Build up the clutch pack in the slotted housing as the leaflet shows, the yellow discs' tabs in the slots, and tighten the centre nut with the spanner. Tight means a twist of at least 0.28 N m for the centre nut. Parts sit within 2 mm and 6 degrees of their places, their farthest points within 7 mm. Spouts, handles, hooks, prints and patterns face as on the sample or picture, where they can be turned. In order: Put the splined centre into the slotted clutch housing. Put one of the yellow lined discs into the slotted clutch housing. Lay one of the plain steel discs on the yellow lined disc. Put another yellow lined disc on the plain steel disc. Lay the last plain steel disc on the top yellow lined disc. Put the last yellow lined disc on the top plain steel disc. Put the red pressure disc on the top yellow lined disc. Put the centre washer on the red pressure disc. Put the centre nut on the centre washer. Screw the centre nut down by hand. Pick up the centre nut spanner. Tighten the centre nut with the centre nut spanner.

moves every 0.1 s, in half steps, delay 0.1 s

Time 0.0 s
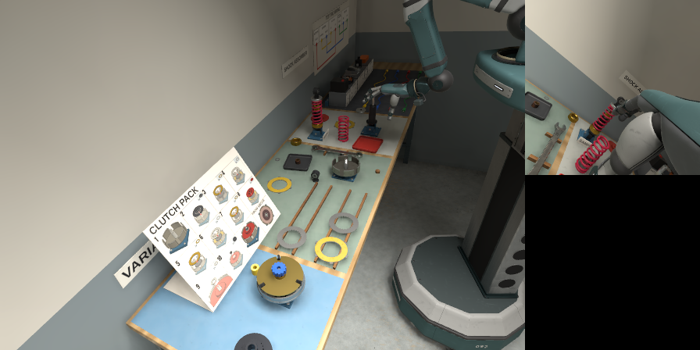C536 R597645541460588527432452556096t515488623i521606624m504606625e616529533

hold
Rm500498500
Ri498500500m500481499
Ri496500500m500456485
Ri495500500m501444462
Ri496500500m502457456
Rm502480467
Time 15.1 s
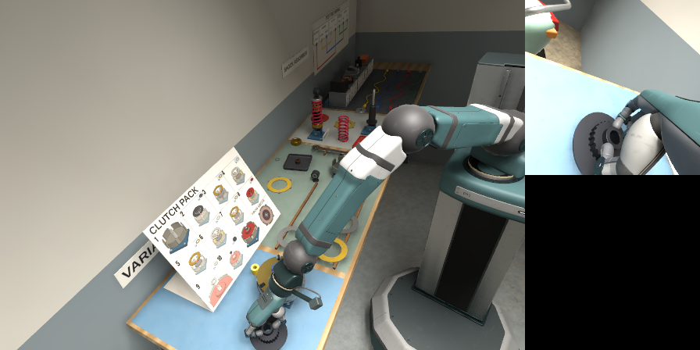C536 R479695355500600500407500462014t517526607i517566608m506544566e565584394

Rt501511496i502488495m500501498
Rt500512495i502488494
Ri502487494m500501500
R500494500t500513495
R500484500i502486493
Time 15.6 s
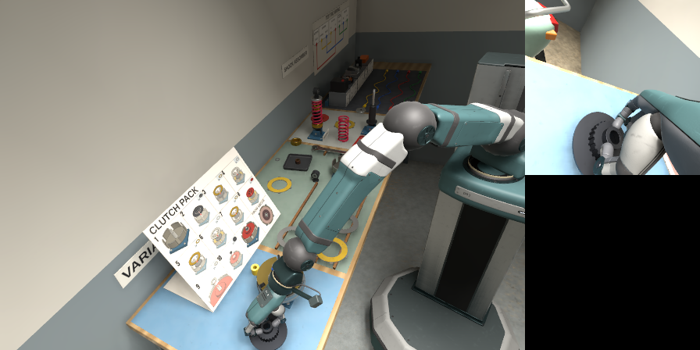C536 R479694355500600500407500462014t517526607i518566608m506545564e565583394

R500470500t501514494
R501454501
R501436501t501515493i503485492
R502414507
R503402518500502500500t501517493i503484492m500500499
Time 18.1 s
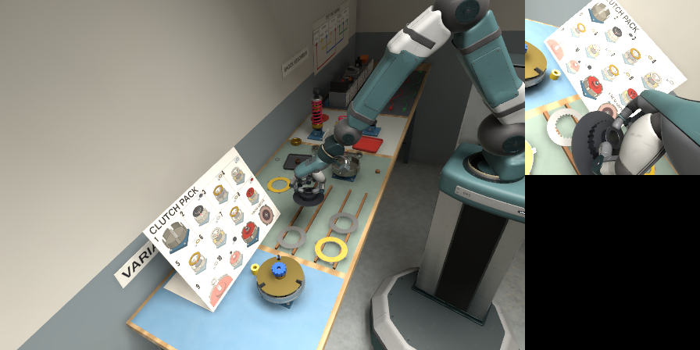C536 R517661443499600500402499519014t520526608i517566608m506545563e600538433

R565506598503526500500
R567506599503526500500
R566506601501528499500
R563506601501528499500t499517492
R560506604500528500500
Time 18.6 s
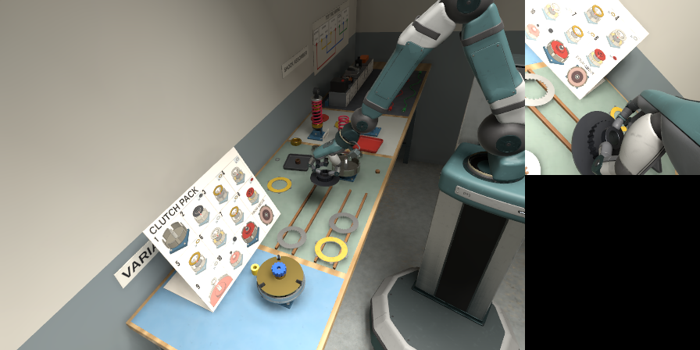C536 R535663470499600500410499543014t520526608i517566608m506545563e606536440

R560506604500530500500
R557508604501528499500
R555510607501528499500
R552514607503526500500
R549520602503524500500
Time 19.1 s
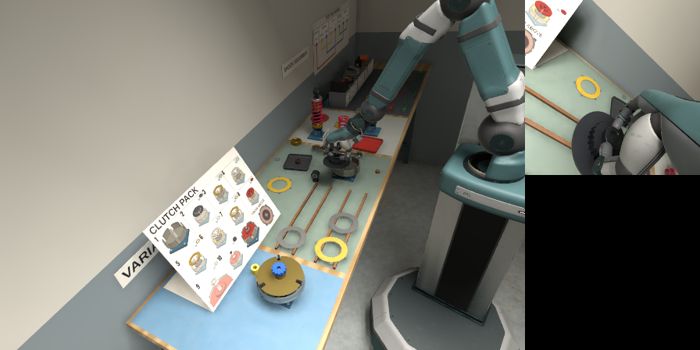C536 R549665495499600500424499564014t519526608i517566608m506545563e609537450

R542532588501520499500
R531540568500516500500
R520540541500510500500
R511534523
R505518510
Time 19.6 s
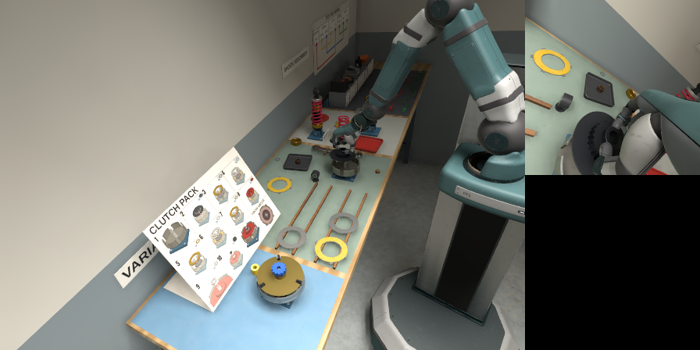C536 R558673514500600500435499576014t519526608i517566608m506545563e607543462

hold
R501498501501500501500
hold
hold
R501500499
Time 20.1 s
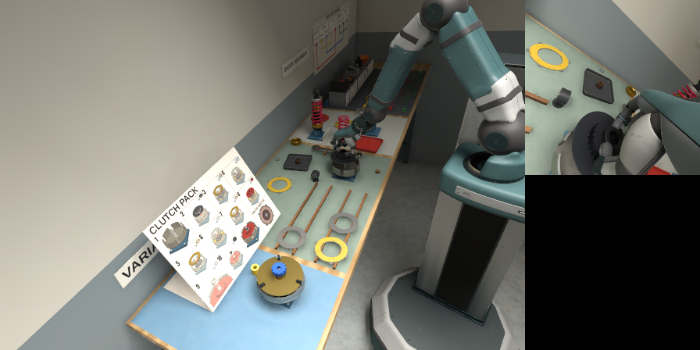C536 R559676515499600501436499576014t519526608i517566608m506545563e606545464

R504502498500498497500
R508504499t499517492
R510504501500498497500
R508506499501498496500
R508506499
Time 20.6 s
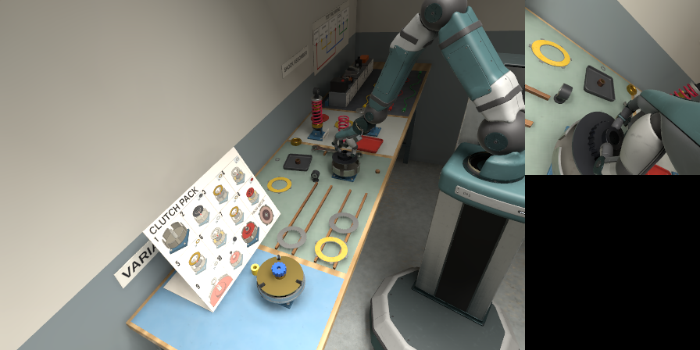C536 R561677515502600501435500576014t518526608i517566608m506545563e606545465

R506508500501498499500
R503508500501498499500
R503510500
R501510501
R500510500
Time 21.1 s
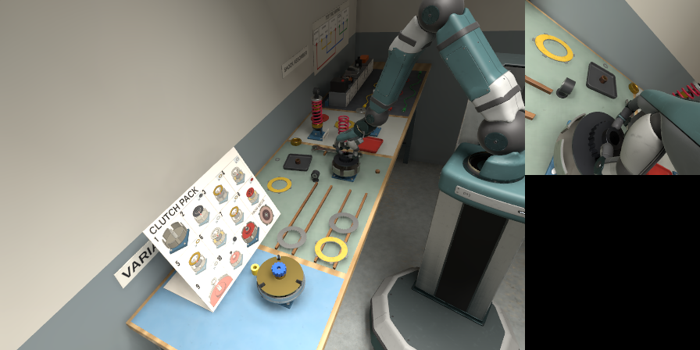C536 R562680515503600502433500575014t517526608i517566608m506545563e606546466

R500510500
R500510500
R500510500
R500508500
R501510499
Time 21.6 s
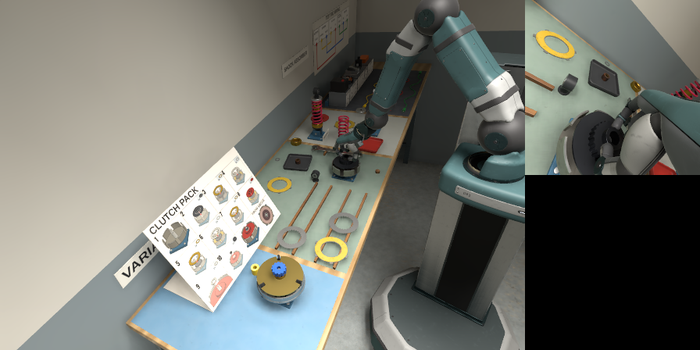C536 R562683515503600502433500575014t517526608i517566608m506545563e604548468

R501510499
R500510500
R500510500
R500510500
R500510500
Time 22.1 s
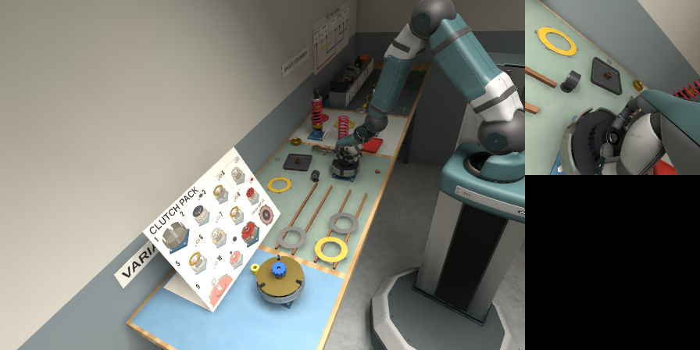C536 R562685515503600502433500575014t517526608i517566608m506545563e603550470

R500510500
R500510500
R500510500
R500510500
R500510500
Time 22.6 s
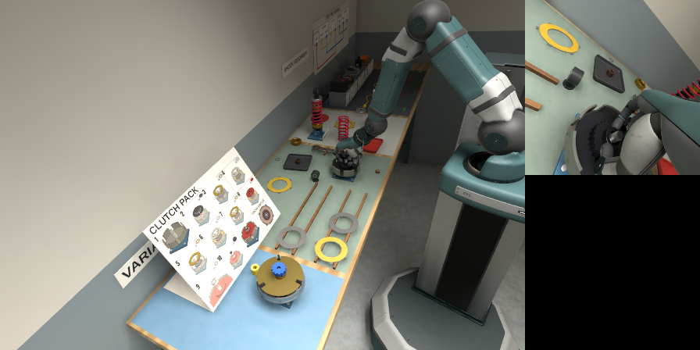C536 R562688515503600502433500575014t517526608i517566608m506545563e601553471

R500510500
hold
R500498500
hold
hold
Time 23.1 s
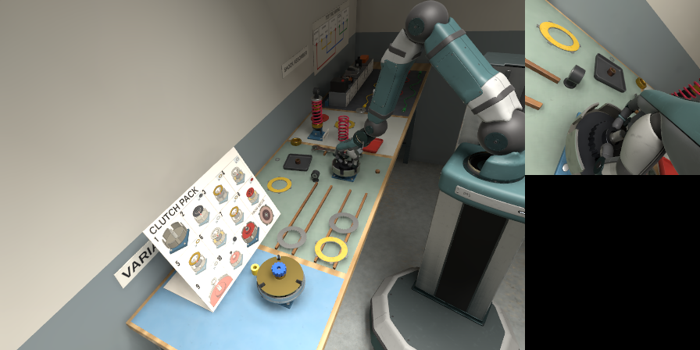C536 R562689515503600502433500575015t517526608i517566608m506545562e601554472

hold
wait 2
R500500500505488494500
R500500500511478488500
R500498500509482492500
R500500500t499513494i503487493
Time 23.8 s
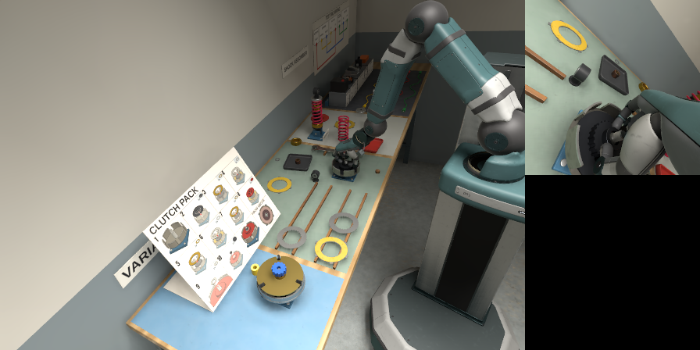C536 R562689515507600506428501569015t518526608i518566608m506545562e600553472

Rt500505498i501495498
Rt500499500i500501500
Rt500496500i499503500
Rt500494501i499506500
Rt499493499i498509499m500499505
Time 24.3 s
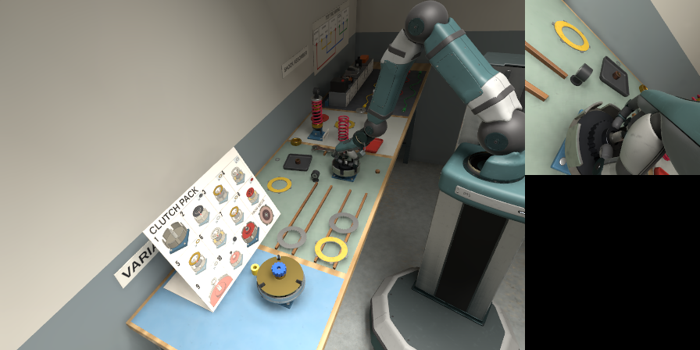C536 R562689515507599508426500567016t517525608i518567609m506545562e600553472

Rt499497499i499506499
Ri499503499m500499511
Rm500500508
R500504500499500499500i500499500m500500508
R500504500m500500511
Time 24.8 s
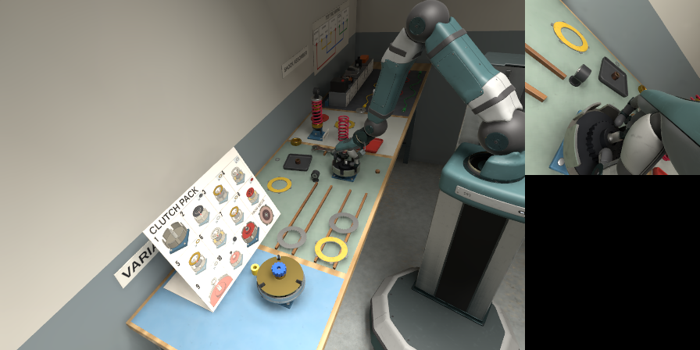C536 R562689515507599509426500567024t516519607i516574607m506543569e601553472

R500492500t500501500m500500511
R500476494t501504500i501495500m500502508
R491464476500494500500m500501500
R483460456500490500500
R469470430500484500500t500500499i500499500m500500497
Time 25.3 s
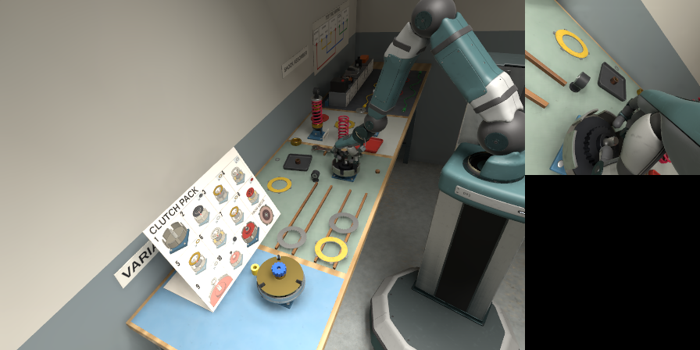C536 R561683512507599508424500565019t517522607i517570607m506544577e602549468

R459486410499480501500t500503499i500497499m500500497
R456496399499478501500t500499500i500499500m500500499
R454502395497478503500t500503499i501496499m500500498
R452504394497478503500t500500501i500502501m500500501
R452506394496476504500t500501500
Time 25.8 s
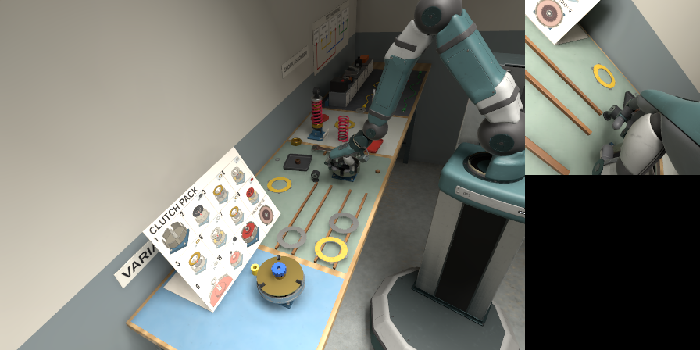C536 R552680492505600509414499552017t517524606i518567607m506544574e599545457

R451506395496476504500m500500501
R452508394496476504500
R452508394496478504500
R452508391496478504500
R452506391495478503500
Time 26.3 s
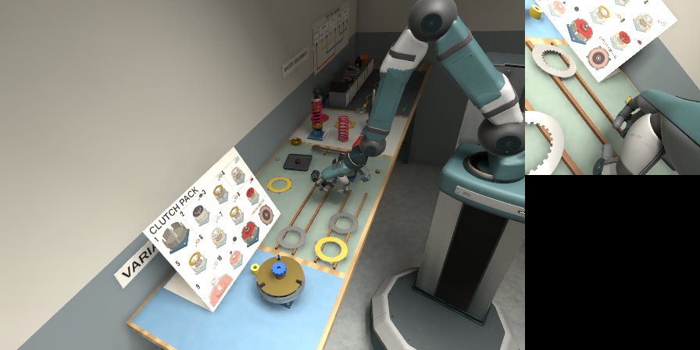C536 R540682465500600507406498533017t517525606i517569608m506544575e592545446

R452506391495476503500
R454508392496478504500
R454508392496478504500
R452506394496478502500
R454506395496478502500
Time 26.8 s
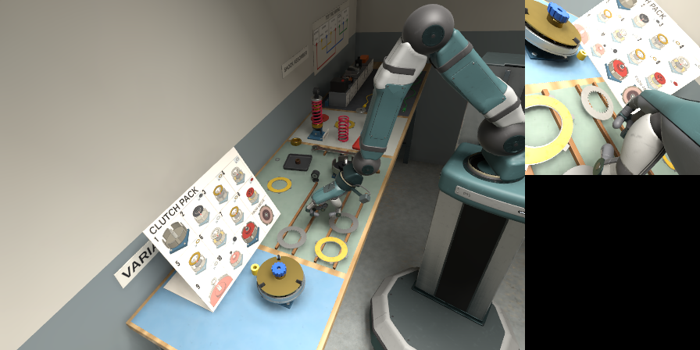C536 R528684439496600503401496513017t517525606i517569608m506544575e585548433

R459508405496480502500
R467510420499482501500
R478518446499488501500
R491526471
R495518488
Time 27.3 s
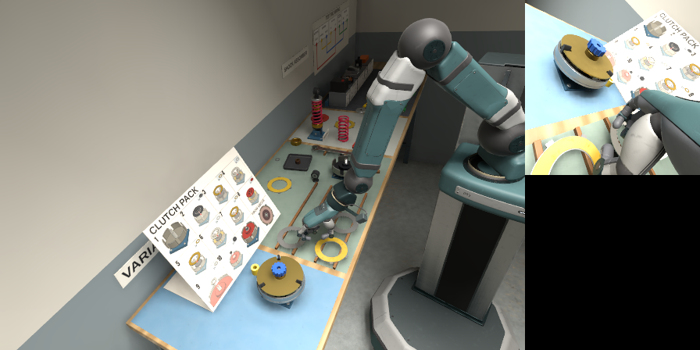C536 R519687417495600500400495496017t517525606i517569608m506544575e579552423

R498506496
R501500499500500500500
hold
R500502500
R501510499
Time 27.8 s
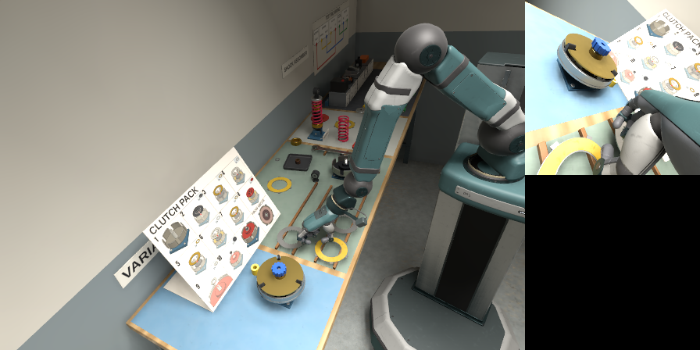C536 R518689416495600500400495496017t517525606i517569608m506544575e578554422

R504522498
R505534497
R504538498
R504534498
R501524499
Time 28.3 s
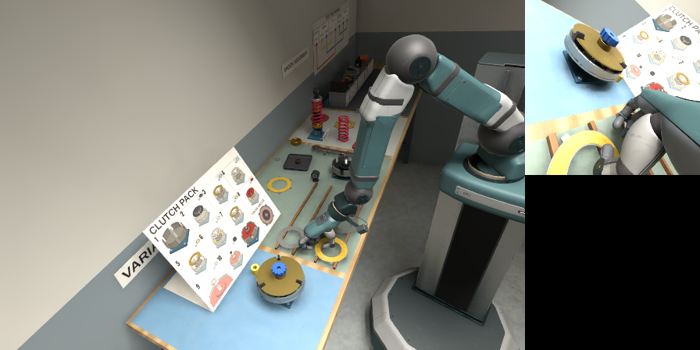C536 R519696416495600500400495496017t517525606i517569608m506544575e573559422

R500516500
R500512500
R500508500
hold
hold
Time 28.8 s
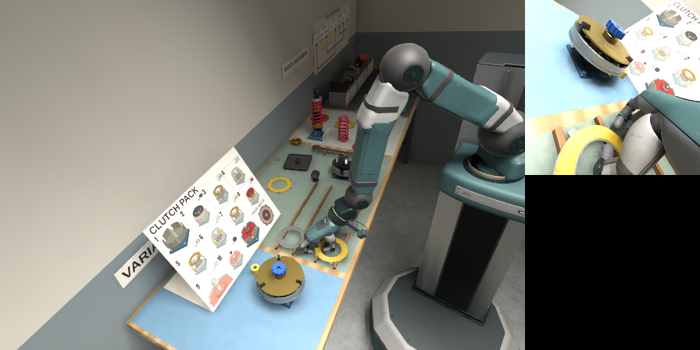C536 R519700416495600500400495496017t517525606i517569608m506544575e570563422

Rt500505500i500495500
hold
Ri500495500
Ri501495500
Ri501495500
Rt501501500i501495500
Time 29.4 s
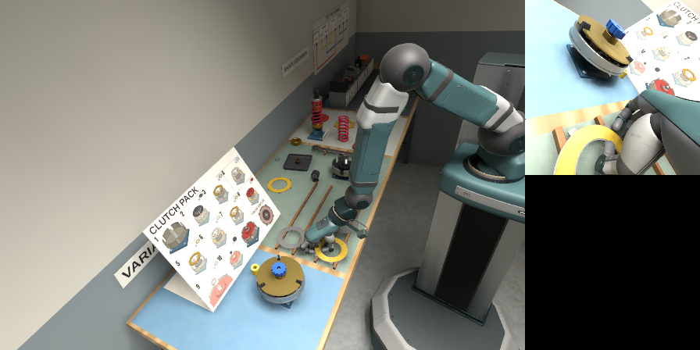C536 R519700416495600500400495496010t517529606i517565608m506544574e570563422

Ri500499499
Rt501504498i501495497m500500498
Rt501511495i502490494m500500497
Rt501515493i503486492m500500497
Rt501514493m500500497
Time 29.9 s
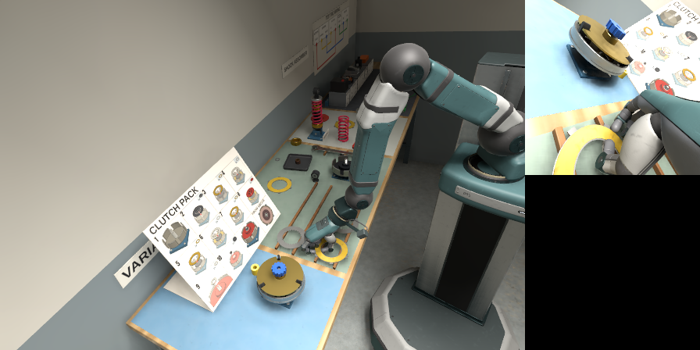C536 R519700416495600500400495496007t518531606i518561607m506544574e570563422

Rt501514493i501485492m500500497
Rt500513494i497487493m500500497
Rt500513494i497486493m500500497
Rt501510495i501488494m500500497
R497500500t500507496i501491495m500500497
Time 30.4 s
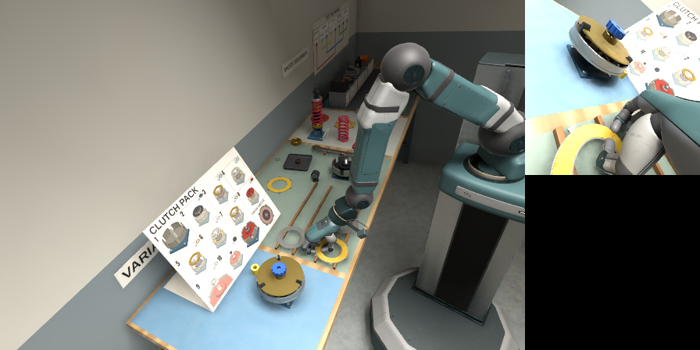C536 R520699416495600500400495496005t518532606i519560608m506544569e571562422

R497494500t500504498i501493497
R499484499t499502499i500496498m500500501
R499466501m500500502
R502454504t500502498m500500503
R509442524500506500500
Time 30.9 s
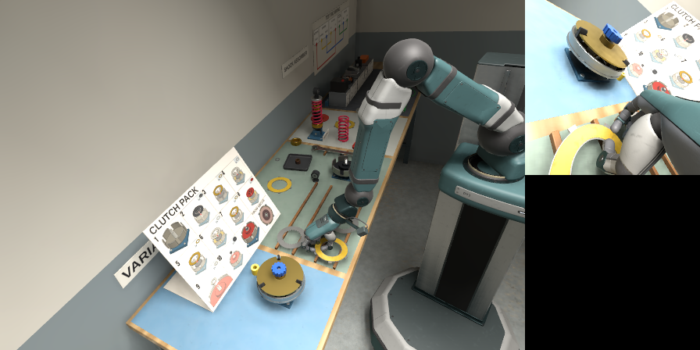C536 R519697416495600500400495496005t518532607i518560608m506544566e573560422

R516438546500512500500m500500502
R524446575499520499500
R531460594497528500500
R535472606496532502500
R536476610496534502500
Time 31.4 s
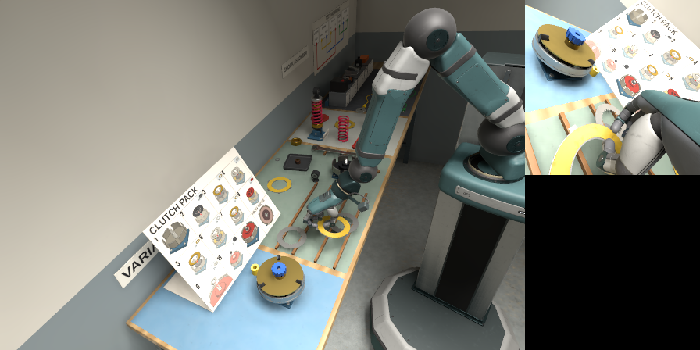C536 R524682430495600499401495509005t518532607i518560608m506544569e584548429

R536480610494536500500
R537482613494538500500
R537484613495538503500
R538484611495538503500
R538484611495540503500
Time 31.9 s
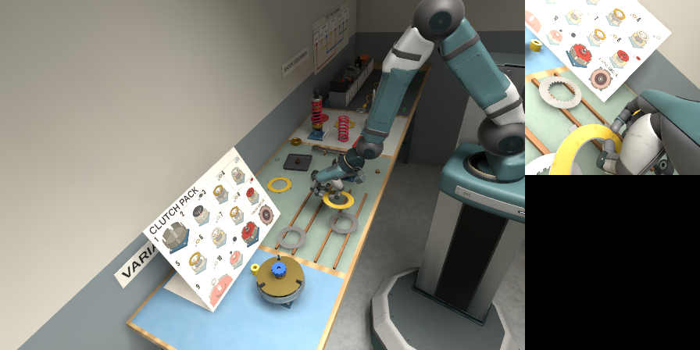C536 R532677454492600496408495538005t518532607i518560608m506544569e593543441

R536484610493538505500
R538482611495538506500
R538482614495538506500
R540484615495538506500
R541486614496536504500
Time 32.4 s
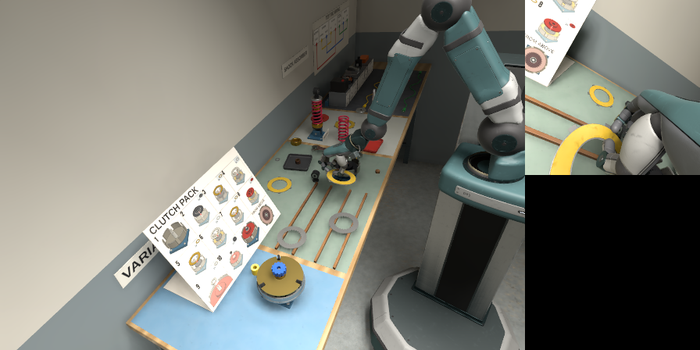C536 R542672484485599493429494570005t518532607i518560608m506544569e601541451

R541488614496534504500
R541494614496534504500
R539506612497532503500
R538516608499528504500
R535532593500522503500
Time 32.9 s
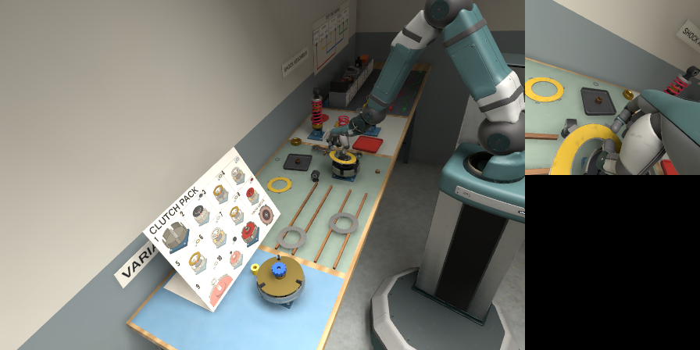C536 R551670512479598494453495588005t518532607i518560608m506544569e606543461

R529542576501516501500
R520542550500510500500
R513536528500506500500
R508520512
R504508504
